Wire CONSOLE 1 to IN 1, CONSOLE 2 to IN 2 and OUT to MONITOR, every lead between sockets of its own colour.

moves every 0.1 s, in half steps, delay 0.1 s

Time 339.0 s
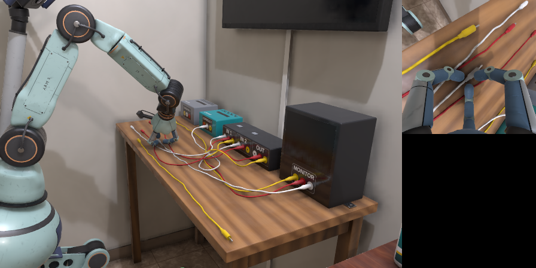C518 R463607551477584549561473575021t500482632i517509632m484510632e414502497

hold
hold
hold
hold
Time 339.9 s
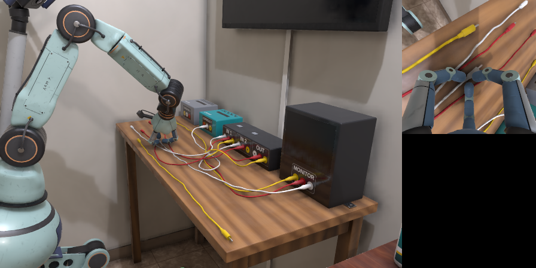C518 R463607551477584549561473575014t500485632i513507633m487508632e414502497

R501508503t500504500i496498500m504497500
R501508503t500504500i496497500m504498500
R501508503t500504501i496497500m504498500
Rt500499501i495497500m500500499
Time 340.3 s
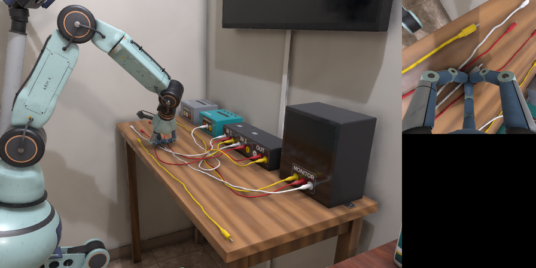C518 R463608551477584549561473575005t500489632i509505633m491506633e414502497

Rt500502498i497499498m503497497
R502508505t500506496i494497495m507494494
Rt500509495i491495492m511492492
Rm511492492
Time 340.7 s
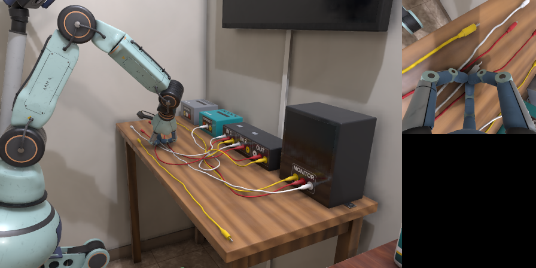C518 R463608551477584549561473575001t500489632i505502631m493507632e414502498

Rt500509495
Rm509491492
R501500503t500512492i487494489m513489488
R501482503t500517486i481490480m519485479
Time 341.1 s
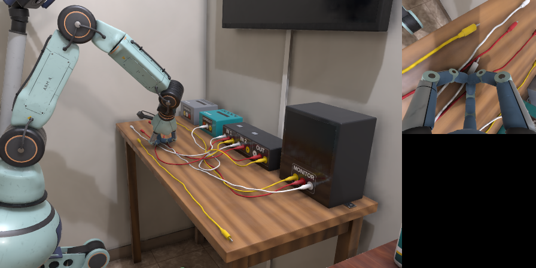C518 R463608551477584549561474575000t500491631i505501631m495506631e414502498

R505458498501502498500t500516487i480490479m520486478
R511428488501504498500t500516487i479490478m520486478
R522420473502512501500
R525450472502516501500t500516487m520486478
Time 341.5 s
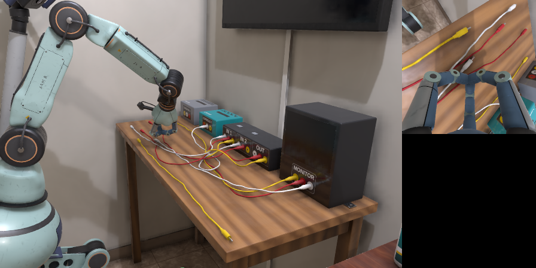C518 R465597550479584550563473573000t500492631i505501631m496505631e410500496

Ri478490478
hold
hold
R500510500t500513489i481492481m517488481
